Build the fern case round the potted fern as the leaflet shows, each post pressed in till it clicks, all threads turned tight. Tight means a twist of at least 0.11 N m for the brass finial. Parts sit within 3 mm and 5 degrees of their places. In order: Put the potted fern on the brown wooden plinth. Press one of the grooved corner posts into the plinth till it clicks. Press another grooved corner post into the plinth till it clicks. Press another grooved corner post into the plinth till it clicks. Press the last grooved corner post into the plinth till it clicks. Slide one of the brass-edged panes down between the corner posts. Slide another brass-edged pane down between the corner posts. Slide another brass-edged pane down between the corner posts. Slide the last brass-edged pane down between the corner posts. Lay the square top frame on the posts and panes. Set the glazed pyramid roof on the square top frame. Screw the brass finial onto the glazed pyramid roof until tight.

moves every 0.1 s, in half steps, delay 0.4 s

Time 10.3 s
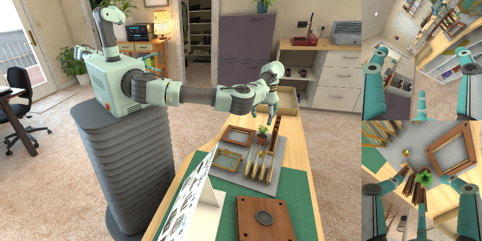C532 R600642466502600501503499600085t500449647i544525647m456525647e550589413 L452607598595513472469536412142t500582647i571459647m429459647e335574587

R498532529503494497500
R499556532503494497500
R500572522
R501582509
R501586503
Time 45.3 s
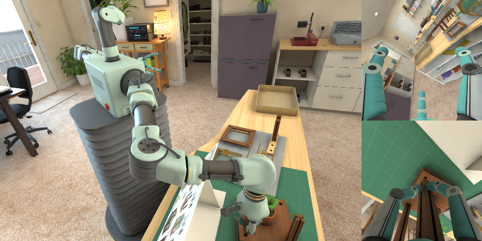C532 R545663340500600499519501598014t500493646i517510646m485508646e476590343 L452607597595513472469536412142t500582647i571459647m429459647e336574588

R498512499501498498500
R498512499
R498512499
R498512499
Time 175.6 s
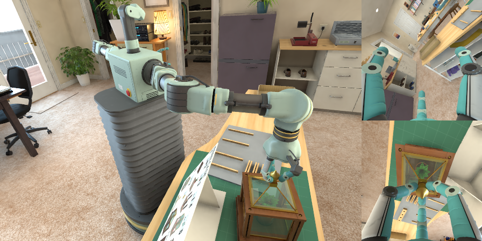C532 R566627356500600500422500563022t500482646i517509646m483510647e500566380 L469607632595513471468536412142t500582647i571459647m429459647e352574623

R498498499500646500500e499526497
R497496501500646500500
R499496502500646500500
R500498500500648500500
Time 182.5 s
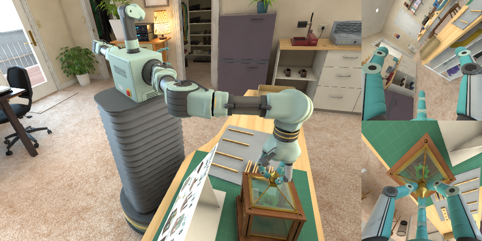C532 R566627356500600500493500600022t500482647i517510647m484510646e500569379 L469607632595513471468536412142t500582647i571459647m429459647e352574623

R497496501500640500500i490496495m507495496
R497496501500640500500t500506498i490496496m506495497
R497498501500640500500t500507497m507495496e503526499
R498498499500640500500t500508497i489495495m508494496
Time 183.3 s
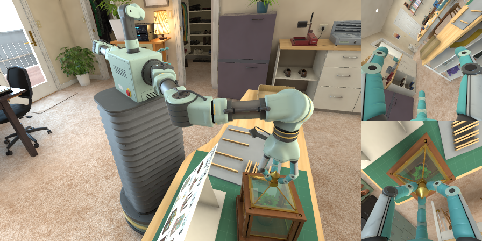C532 R566627357500600500600500506022t500482647i517510647m483510646e500576379 L469607632595513471468536412142t500582647i571459647m429459647e352574623

hold
hold
hold
R498498499500496500500t500503499i495498498m504498498
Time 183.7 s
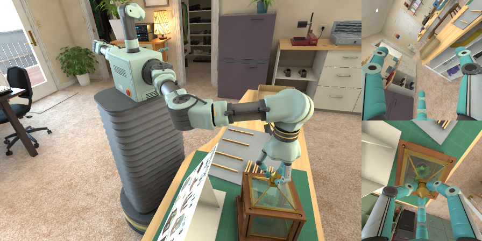C532 R566627356500600500590500457022t500482647i517510647m483510646e500579379 L469607632595513471468536412142t500582647i571459647m429459647e353573624

R498498499500486500500t500500501i500500501m501500500
R498498499500448500500t500499500i501501500m499501500e497500501
R497498501500408500500t500498500i502501500m498501500
R497498501501376498500t500496499i503502499m497502500
R498498499500362500500i504502500m497502500
R498498499500356500500t500497500
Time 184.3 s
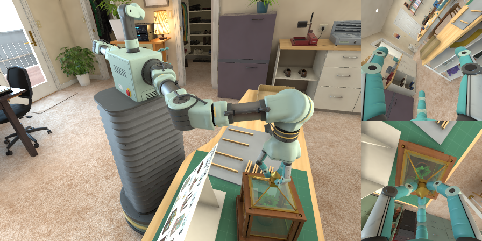C532 R566627356500600500591500458023t500481647i518510647m483510647e501579379 L469607632595513471468536412142t500582647i571459647m429459647e353573624

R498498499500356500500t500498500e495476502
R497496501500356500500
R498496499500356500500
R498496499500354500500e499480502
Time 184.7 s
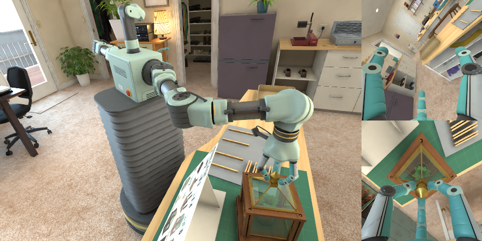C532 R566627357500600500599500515030t500477646i520512647m480511647e500576379 L469607632595513471468536412142t500582647i571459647m429459647e352574623

R498498499501354498500
R498498499501354498500
R498498499500356500500
R498498499500356500500e503482503
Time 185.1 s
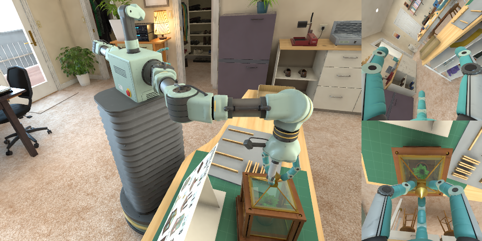C532 R566627357500600500557500582034t500475647i522513647m479512647e500572379 L469607632595513471468536412142t500582647i571459647m429459647e352574623

R496498499500356500500
R496498500500356500500
R496496499500354500500e501486503
R498496499500354500500
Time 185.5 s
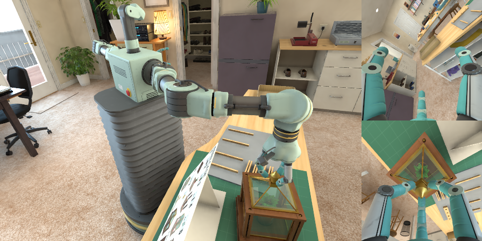C532 R566627357500600500478500598034t500475647i522513647m479512647e500568379 L469607632595513471468536412142t500582647i571459647m429459647e352574623

R498496499501354498500
R498498499501356498500e499488502
R498498499500356500500
R498498499500356500500
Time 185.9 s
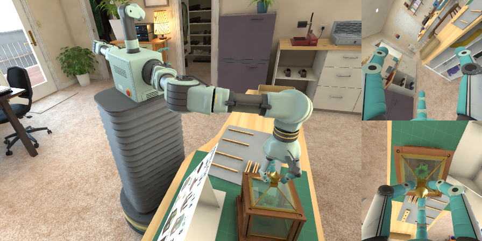C532 R566627357500600500414500551034t500475647i522513647m479512647e500565380 L469607632595513471468536412142t500582647i571459647m429459647e352574623

R497498501500356500500e501490503
R498498499500354500500
R497496501501362498500
R496496499500400500500
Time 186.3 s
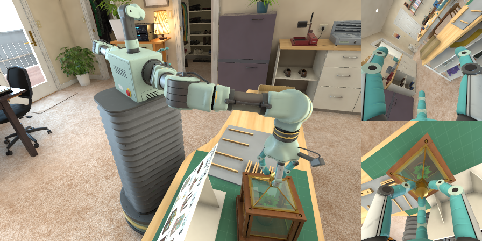C532 R566627356500600500404500472034t500475647i522513647m479512647e500563380 L469607632595513471468536412142t500582647i571459647m429459647e352574623

R496498499500444500500
R498498499
R498498499
hold
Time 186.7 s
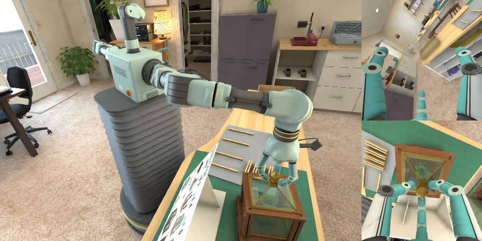C532 R566627357500600500454500411034t500475647i522513647m479512647e501561381 L469607632595513471468536412142t500582647i571459647m429459647e352574623

hold
R498498499501504498500t500505500i495497500m505497500
R498498499501506498500
R498498499500510500500t500505500i495497500
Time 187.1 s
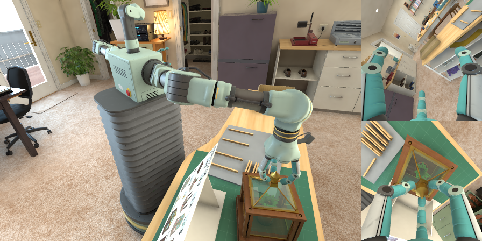C532 R566627356500600500477500403034t500475647i522513647m479512647e501560381 L469607632595513471468536412142t500582647i571459647m429459647e352574623

R497498501500520500500t500505500i495497500m505497500e499508497
R497498501500554500500t500501500i498499499m502499499
R498498499500594500500t500503498i494497497m506497497
R498498499500624500500t500506496i489494494m509494494e494512498
R498498499500638500500t500509496i487494493m511492494
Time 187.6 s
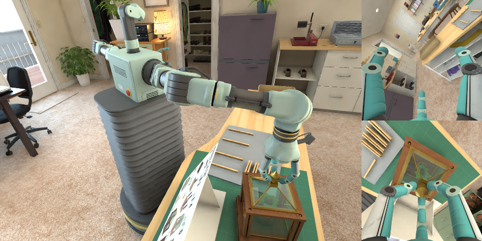C532 R566627356500600500474500403025t500480647i518511647m482510647e501560381 L469607632595513471468536412142t500582647i571459647m429459647e352574623

R498496499500642500500t500508497
R498496499500644500500i488495495e496510499
R498496499500644500500
R497496501500644500500e497516497
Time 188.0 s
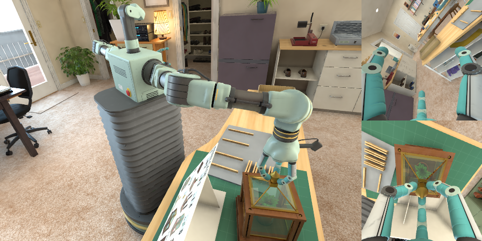C532 R566627357500600500437500422023t500481646i517509647m484510647e500562381 L469607632595513471468536412142t500582647i571459647m429459647e352574623

R496496500500644500500
R498496499500644500500
R498496499500644500500e497520497
R498496499500644500500
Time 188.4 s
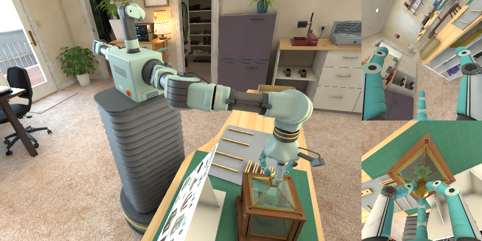C532 R566627356500600500400500492022t500481646i517509647m484510646e500564380 L469607632595513471468536412142t500582647i571459647m429459647e352574623

R498496499500644500500
R497496501500644500500
R497496501500644500500e499518497
R497496501500644500500
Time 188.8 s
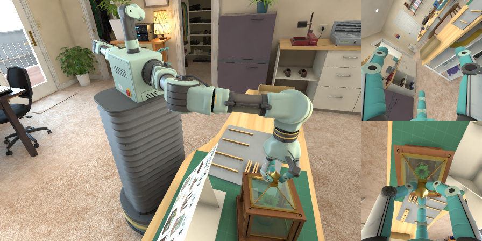C532 R566627356500600500425500566022t500481646i517509647m484510646e500566380 L469607632595513471468536412142t500582647i571459647m429459647e352574623

R498496499500644500500e501524498
R498496499500636500500
R498496499500598500500
R497496501500556500500
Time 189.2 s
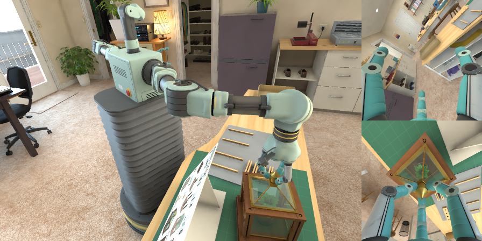C532 R566627356500600500497500600022t500481646i517509647m484510646e499569379 L469607632595513471468536412142t500582647i571459647m429459647e352574623

hold
Ri488496495m510492495
hold
hold
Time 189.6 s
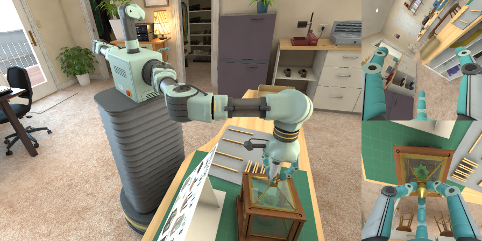C532 R566627356500600500565500576022t500481646i517509647m484510646e500572379 L469607632595513471468536412142t500582647i571459647m429459647e352574623

R498498499500512500500t500510496i486494493m513492493
R498498499500524500500
R498498499500538500500
R498498499501546498500m514491493
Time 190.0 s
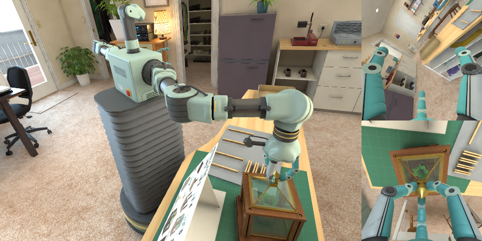C532 R566627357500600500573500569022t500481646i516510647m483509647e500572379 L469607632595513471468536412142t500582647i571459647m429459647e352574623

R498498499501552498500e496516499
R498498499500556500500
R498498499500556500500
R498498499500556500500
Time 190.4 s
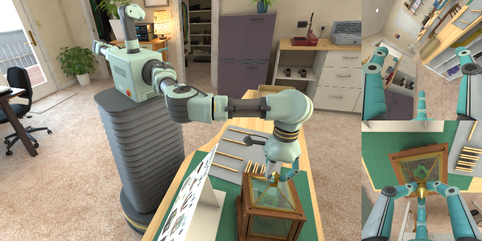C532 R566627357500600500579500561022t500481646i516510647m483509646e500573379 L469607632595513471468536412142t500582647i571459647m429459647e352574623

R498498499500556500500
R497496501500556500500
R497496501500556500500
R498496499500556500500e504516500
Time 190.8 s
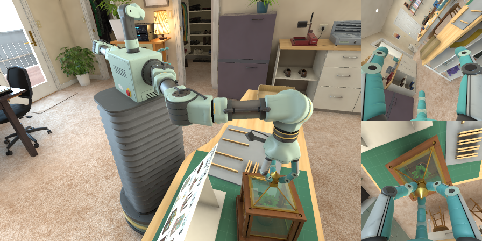C532 R566627356500600500594500534021t500481646i516510646m483509646e500575379 L469607632595513471468536412142t500582647i571459647m429459647e352574623

R498498499500556500500
R498498499501556498500
R498498499500556500500t500510495i484496493m511490493
R497496501500554500500
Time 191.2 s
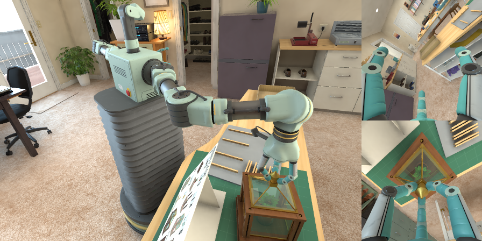C532 R566627357500600500600500503021t500481646i517509647m484509646e500576379 L469607632595513471468536412142t500582647i571459647m429459647e353574623

R497496501500544500500
R498498499500490500500i483497493m509488494
R498498499
Ri482498493
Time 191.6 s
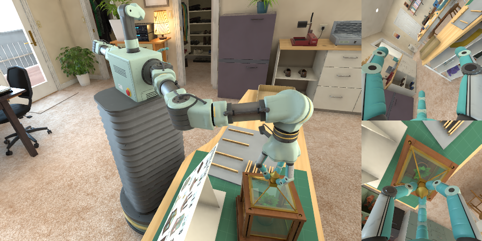C532 R566627356500600500596500472021t500481646i518508647m485511646e500579379 L469607632595513471468536412142t500582647i571459647m429459647e353573624

hold
hold
R498498499500516500500
R498498499500528500500
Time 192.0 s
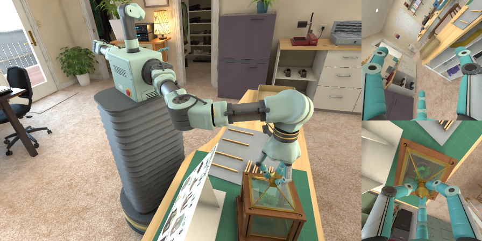C532 R566627356500600500594500466021t500481646i517508647m485510646e500578379 L469607632595513471468536412142t500582647i571459647m429459647e353573624

R498498499500528500500
hold
Rm510487493
hold
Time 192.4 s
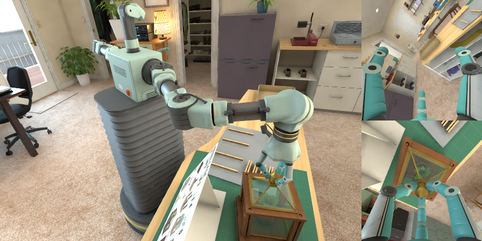C532 R566627357500600500595500468021t500481646i516509647m484509646e500578379 L469607633595513471468536412142t500582647i571459647m429459647e353573624

hold
Rt500508497i488497495m508492495
Rt500503499i496500499m503497499
Rt500499500i500501500m499500500
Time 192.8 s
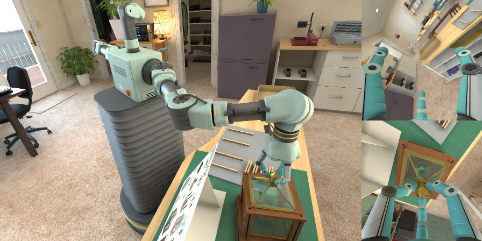C532 R566627357499600500590500457021t500481646i517508647m485510646e500579379 L469607633595513471468536412142t500582647i571459647m429459647e353573624

Rt500498500i501501500m498501500
R498498499t500497500i502502500m497501500
Rt500496500i503502500m496501500
Rt500488500i511507500m488505500
Rt500480500i517511500m482509500
Rt500477500i520513500m479511500
Rt500484500
Ri508505499
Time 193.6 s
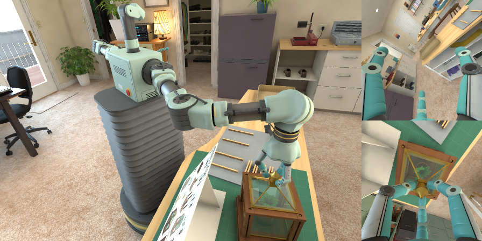C532 R566627356499600500590501456030t500476646i520510647m481512647e500579379 L469607632595513471468536412142t500582647i571459647m429459647e353573624

Rt500498500
hold
hold
R498494499
